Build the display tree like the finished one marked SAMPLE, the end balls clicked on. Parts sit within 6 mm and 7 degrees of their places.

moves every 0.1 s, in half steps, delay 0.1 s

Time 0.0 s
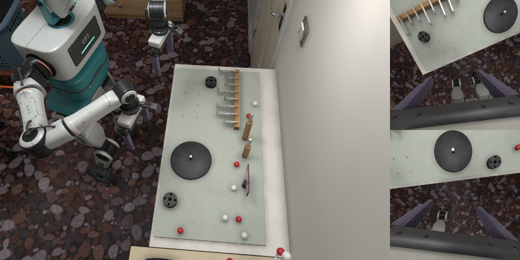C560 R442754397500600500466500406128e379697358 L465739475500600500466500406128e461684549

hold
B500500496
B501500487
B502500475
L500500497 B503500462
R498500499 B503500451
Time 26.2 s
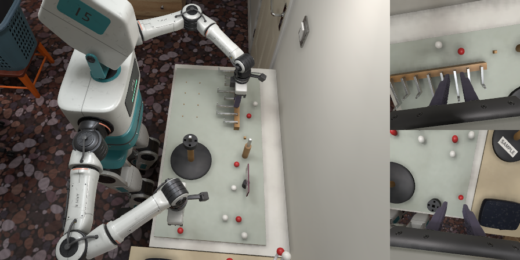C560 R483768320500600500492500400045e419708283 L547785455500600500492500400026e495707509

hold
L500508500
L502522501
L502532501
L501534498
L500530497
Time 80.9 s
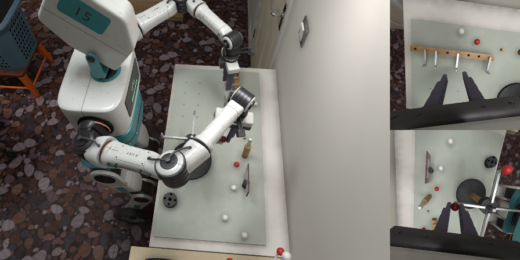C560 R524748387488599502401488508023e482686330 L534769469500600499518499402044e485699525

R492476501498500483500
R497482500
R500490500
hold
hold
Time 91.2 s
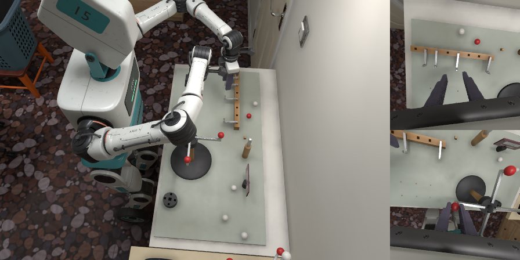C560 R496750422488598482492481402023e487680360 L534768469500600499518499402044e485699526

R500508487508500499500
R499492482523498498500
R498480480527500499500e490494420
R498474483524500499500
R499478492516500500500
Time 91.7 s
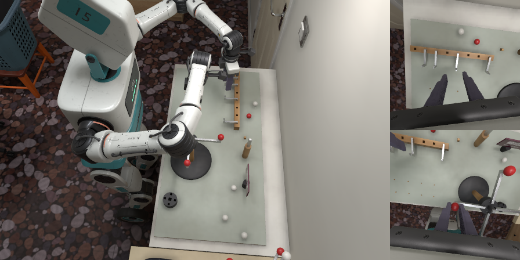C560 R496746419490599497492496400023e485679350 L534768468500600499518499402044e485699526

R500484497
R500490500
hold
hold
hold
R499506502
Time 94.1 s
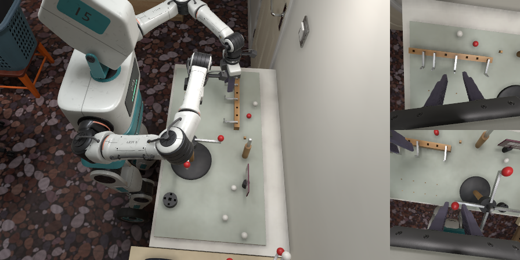C560 R496740418490599501492500400037e483677344 L539770464503600500518500402044e489700519

R525442428500512497500e473476447 L582548425505500481500
R533462396500516497500e467490420 L582556425505500478500
R534484378500520497500e463504409 L568560442504500483500
R533500373498522496500 L547558464502500488500
R533510373498522496500 L525544485
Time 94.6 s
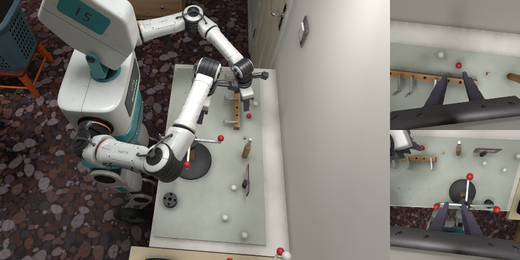C560 R503729396492600503479501402037e476675328 L557783448517598504518501402044e497705501

R532516374497522497500 L513526497
R532520374497522497500e454524432 L504512501500500497500
R531524376495520496500e454524439
R531528376495520496500e456526446
R532530374497522497500
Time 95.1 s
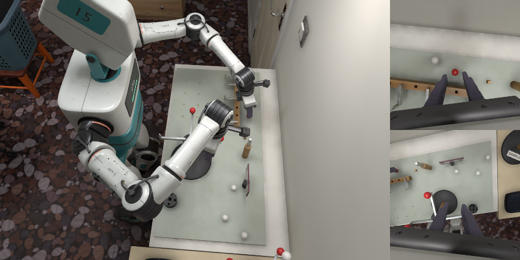C560 R512734361496600502460500409037e464682307 L560790445520598504518500402044e498709498

R532532374498522496500
R530534377495520496500
R527532388495516496500
R524528404497514497500
R517520431497510497500
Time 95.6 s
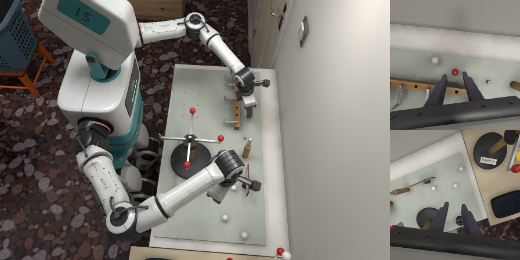C560 R520743327499600501443500418037e454691296 L560790446520598504518500402044e498709498

R510512459498506499500e491498495
R507504482498504499500e496496499
hold
hold
hold
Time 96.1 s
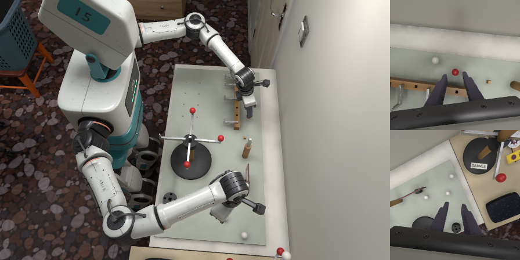C560 R522746316500600500438500422037e452692294 L560790446520598504518500402044e498709498

hold
L506516499
L508534499
L508540499
L507534501
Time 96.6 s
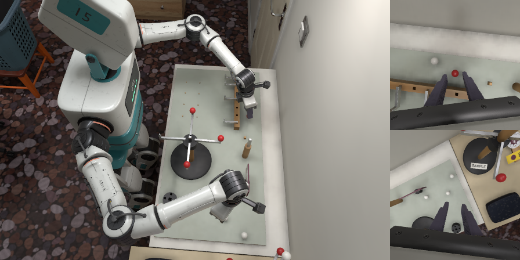C560 R522746316500600500438500421037e452692295 L561794446520598504518500402044e498711497

L504526501
L504516501
hold
hold
hold
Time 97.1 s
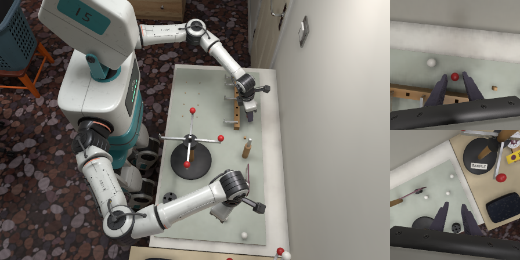C560 R523746316500600500438500421037e452692295 L563800446520598504518500402044e498715495

L500500500500500500460
L500500500500500500460
L500500500500500500460
hold
L500500500500500500469
hold
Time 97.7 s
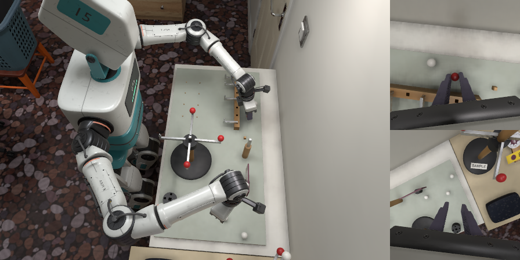C560 R523746316500600500438500421037e452692295 L563800446520598504518500402023e498715495

L500490500
L500474500
L494446498500494500500
Re500498500 L484416495500484500500e498448509
L469398490500476500500e496438512
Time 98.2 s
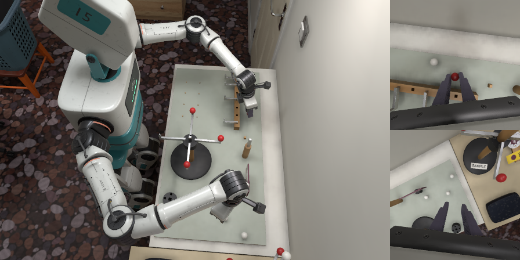C560 R523746316500600500438500421037e452692295 L562791445520598505522500402023e498711496

L452394487500468500500e495436506
L437400480500460503500
R500500500 L428406475500456503500
L420412469500454503500
L415420465500452503500
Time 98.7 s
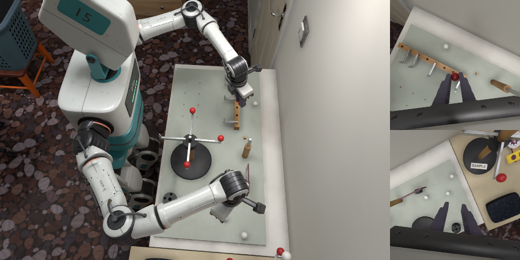C560 R522746316500600500438500421037e452692295 L544761439517598512558500418023e496692497

L412426462502450501500
L411432461502448501500
L409436457499448502500
L407440456499448502500
L407442453500448503500e481440454
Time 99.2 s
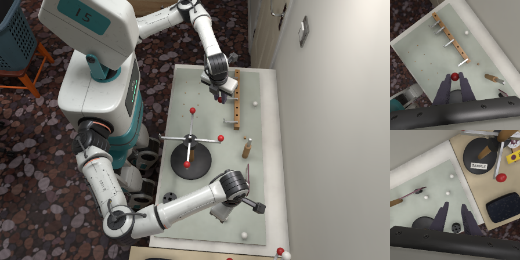C560 R522746316500600500438500421037e452692295 L519742429510598518589500455023e494680489

L405446449500446503500e473432450
L405452446500444500500e473444450
L406456445500446500500e475458449
L406458442499446502500e473464447
L407464437499446502500e470466448
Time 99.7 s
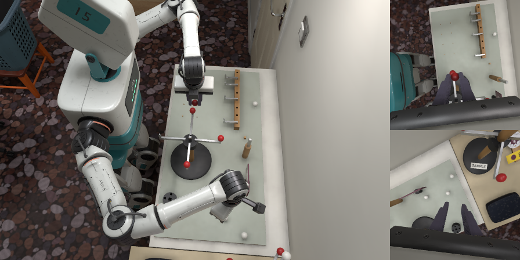C560 R522746316500600500438500421037e452691295 L495729415500598521600500500023e488667477

L406470435499446502500
L406478429499446502500
L413494430500448500500
L425514434500452500500
L445534450499464502500
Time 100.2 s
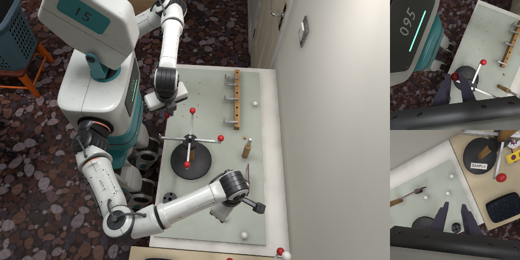C560 R522746316500600500438500421037e452692295 L470724397490598519588500548023e479659461

L471550472499478502500
L490546490497488500500
L497528497e513514500
L500512500
hold
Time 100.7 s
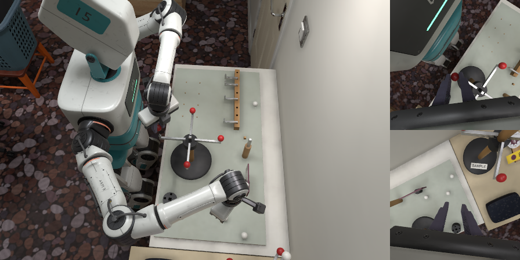C560 R522746316500600500438500421037e452692295 L464734391487598516579501561023e478661455

hold
hold
L502518501
L500536503
L499538502
L500530500
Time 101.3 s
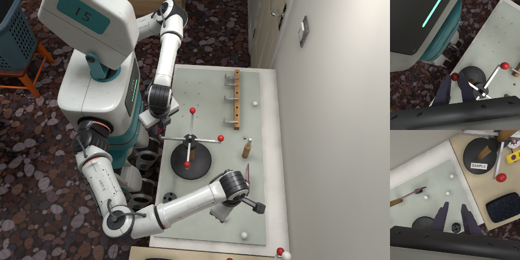C560 R522746316500600500438500421037e452692295 L464738392487598516579500561023e480663455

L500522500
L500518500
L500514500
L501510498
hold
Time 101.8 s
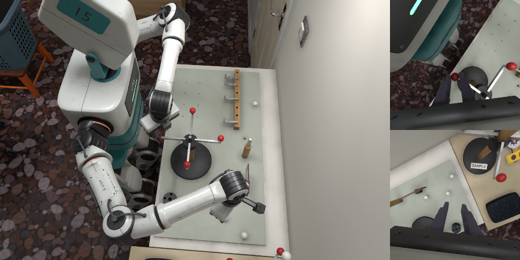C560 R522746316500600500438500421037e452692295 L464745392487598516579500561023e481665454

hold
L500500500
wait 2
Le513520500
Le528542500
Le533552501
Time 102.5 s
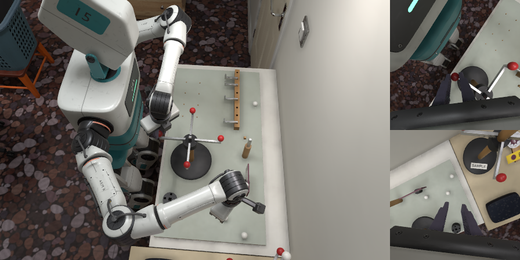C560 R522746316500600500438500421037e452692295 L464745392487598516579501561023e482667454

Le530554498
Le527556496
L497506500501500496500e519548492
L492524501500500484500e503518487
L489538501499500473500e491492485
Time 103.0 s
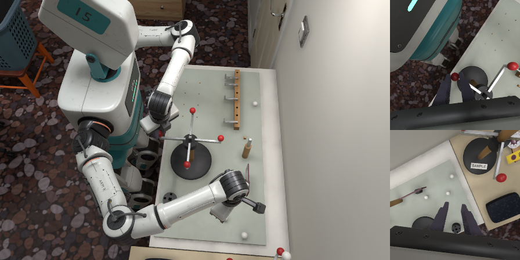C560 R523746316500600500438500421037e452692295 L463746392490598516579499561023e490681454

L492540501497500472500e484480485
L500540503498500477500e483476486
L506532502e491488492
L512522502500500500500
L514506501501500514500
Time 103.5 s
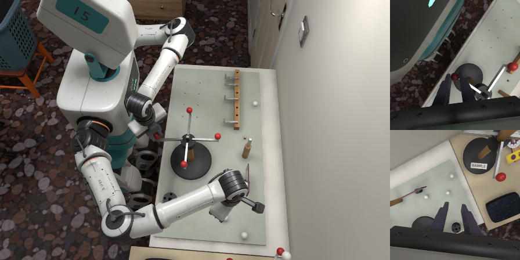C560 R522746317500600500438500421037e452692294 L460750392506599514578486561023e486676451

L517490501502500523500
L518480499501500527500
L516476500501502524500
L507478501501502514500
L500484500
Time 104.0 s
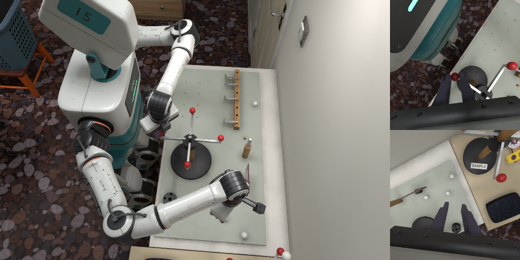C560 R523746316500600500438500421037e452692295 L464745392488598516579500561023e490681454

hold
L500498500
hold
hold
hold
L500506500
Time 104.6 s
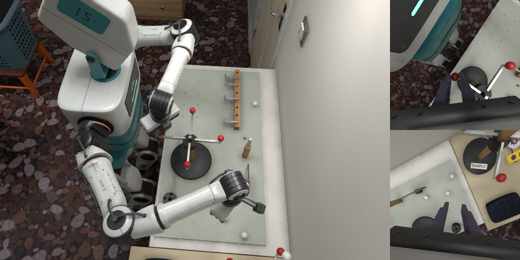C560 R522746316500600500438500421037e452692295 L464743392487598516579500561023e489680454

L500512500
L500514500
L500510500
hold
hold
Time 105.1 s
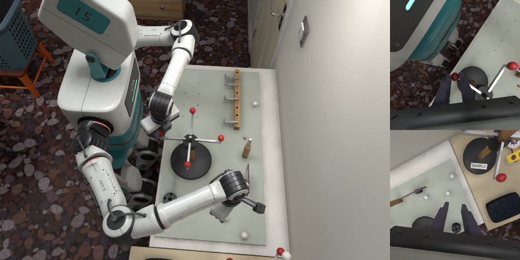C560 R522746316500600500438500421037e452691295 L464746392488598517579500561023e490681454

L500502500
hold
hold
L501500498500500500513
hold
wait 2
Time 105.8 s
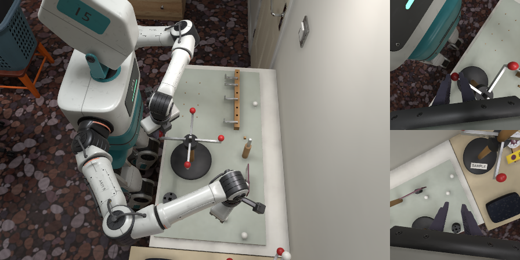C560 R522746316500600500438500421037e452692295 L464746392487598516579500561033e490681454

hold
hold
L500496500
L503480497
L509458495500498500500
L524436499500494500500e487466507
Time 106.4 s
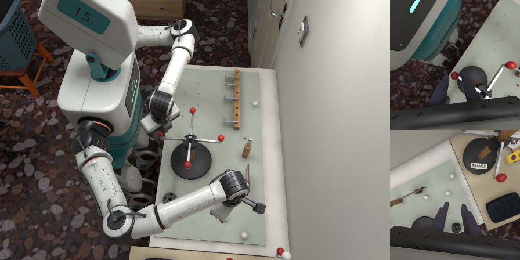C560 R522746316500600500438500421037e452692295 L464743391487598516579500561036e489680453

R501500506500498500500 L544428510498490499500e482448522
R508500522498496499500 L570438531497484497500e495460547
R516500547498492496500 L591460553495480496500
R527500581497484495500 L599484572495478496500
R534500607497478495500 L597504584497476495500
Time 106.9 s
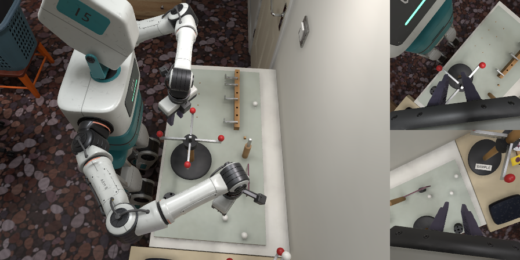C560 R525746324502600499442500419037e454691296 L482728399487599511570501571036e488672463

R538500621495474493500 L589518590498474493500
R540502625496472492500 L584528594497474495500
R542506626498472490500e558484565 L578536594497476495500
R542508626498472490500e556484571 L573540598498476493500
R542510626498472490500 L569544599499476494500
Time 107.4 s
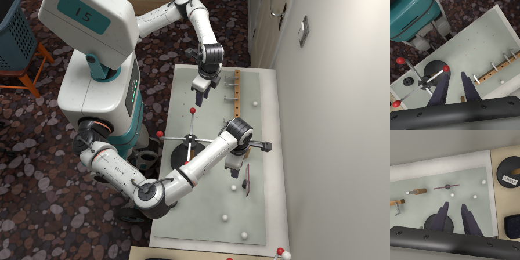C560 R536747358510599496465499406037e470687311 L506735424490599505551501586036e492677490

R545516626499472489500 L563548600499476494500
R546522622499474489500 L559552602499476494500
R543528609500476490500 L556552602498476493500
R534540582501482493500 L552554604501478493500
R527544550501488496500 L548558603501478493500e470528566
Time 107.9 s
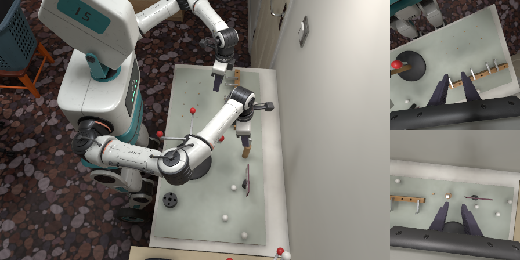C560 R548753390519598497489500401037e485688334 L523749453494600501529501596036e489686514

R518536519 L545560603499478494500e468530562
R507524503 L541558602499480494500e472538554
R503510500 L533556593501484496500e472538547
L524548579501488496500
R500500497 L516532554501490496500
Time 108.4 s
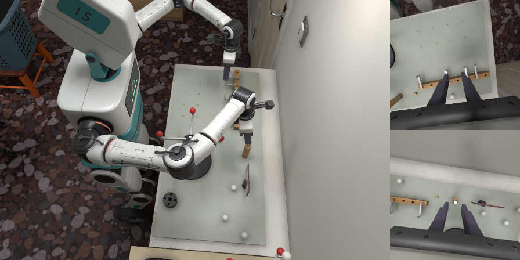C560 R551760395520598498492500400037e487693340 L534765480498600500512500599036e481696530

L509518530
L504508514
hold
hold
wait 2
R506526499
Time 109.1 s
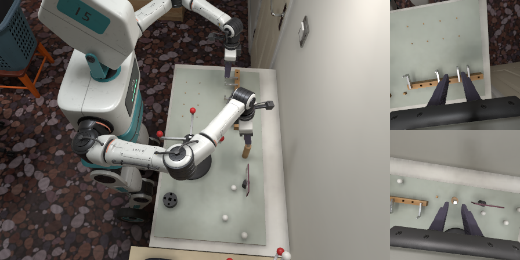C560 R551760394520598498492500400037e487693339 L536768486500600500508500600036e478698534

R510550500
R513558500
R511552499
R508538499
R506524499
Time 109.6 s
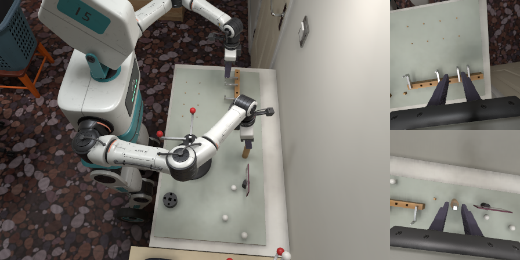C560 R553771394520598498492500400037e489699341 L536768486500600501509499600036e478698534

R502512501
hold
hold
hold
R501498498498500499464
